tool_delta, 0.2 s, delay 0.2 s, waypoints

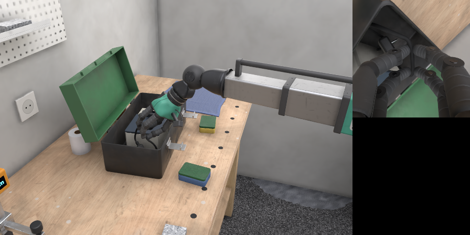R -108 532 852, -64 77 3, -66 -53 -52, 2, tips 19 -8 148, 18 10 148, -18 11 148, -18 -8 149. Camera 691, -1 49 87, 100 1 0

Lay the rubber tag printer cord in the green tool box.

R505491516512511530498t500521489i500468483m500469483r500531482
